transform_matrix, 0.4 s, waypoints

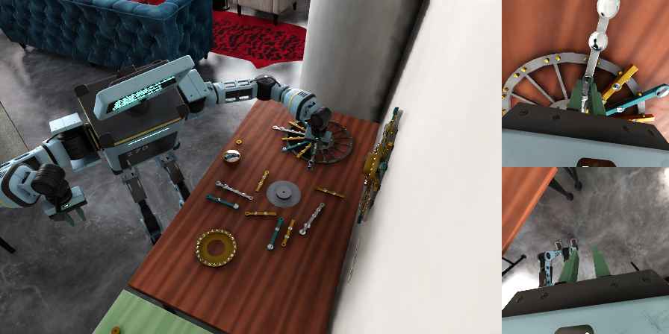R 356 -344 198, 1 0 -100, 0 -100 0, 26. L 448 662 27, 0 0 -100, -80 -60 0, 11. Base. Camera 1177 -197 1120, -56 38 -74, 56 83 0
right matrix: 1.000 0.001 0.006 0.356 0.001 -1.000 -0.003 -0.344 0.006 0.003 -1.000 0.198; gripper: 0.026
left matrix: 0.604 -0.797 0.001 0.448 -0.797 -0.604 0.000 0.662 0.001 -0.001 -1.000 0.027; gripper: 0.011
base: 0.000 0.000 0.000

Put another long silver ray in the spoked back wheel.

right matrix: 1.000 0.000 0.000 0.356 0.000 -1.000 0.000 -0.344 0.000 0.000 -1.000 0.197
left matrix: 0.605 -0.796 0.003 0.448 -0.796 -0.605 -0.002 0.662 0.004 -0.001 -1.000 0.021; gripper: 0.026
